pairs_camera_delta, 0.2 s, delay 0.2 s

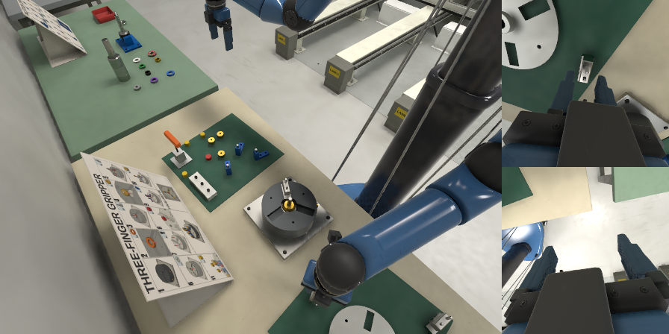R -111 -481 999, 5 57 82, -58 -65 49, 94. L 164 296 627, 5 57 82, -90 -34 29, 34. Base. Camera 763, -5 -57 -82

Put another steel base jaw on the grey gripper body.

R: position x=+0 y=+0 z=+0 | L: position x=+2 y=+19 z=+29 | base forward=+0 left=+0 turn_left=+0.0
